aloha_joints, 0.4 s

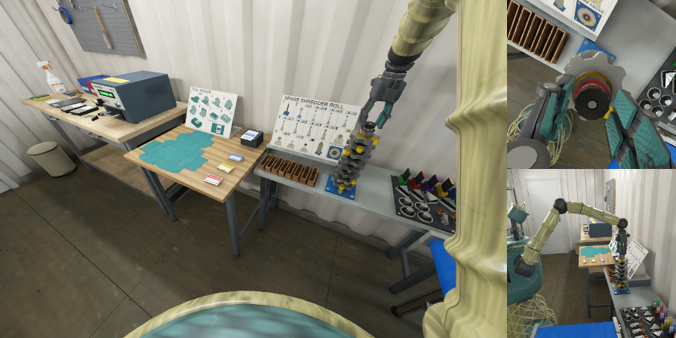R joints 145 -6 -27 83 22 -68 160, 808 -384 330, 1 0 -100, -15 -99 0, 50. Torso joints 557. Base. Camera 135 9 615, 76 8 -65, 11 -99 0
[2.530, -0.106, -0.467, 1.454, 0.377, -1.179, 2.801, 0.44, 0.557, 0.000, 0.000, 0.000]

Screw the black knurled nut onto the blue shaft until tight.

[2.575, 0.007, -0.316, 1.452, 0.182, -1.145, 2.278, 0.44, 0.556, 0.000, 0.000, 0.000]
